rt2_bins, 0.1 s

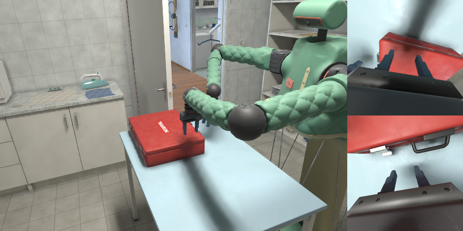R 511 -308 118, 24 4 -97, 17 -99 0, 47. L 653 -138 169, 1 -11 -99, 99 17 -1, 57. Base. Camera 957 1034 808, -16 -90 -41, -98 20 -4

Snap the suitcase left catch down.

0 126 120 133 128 131 128 120 119 139 131 123 127 128 101 128 128 128
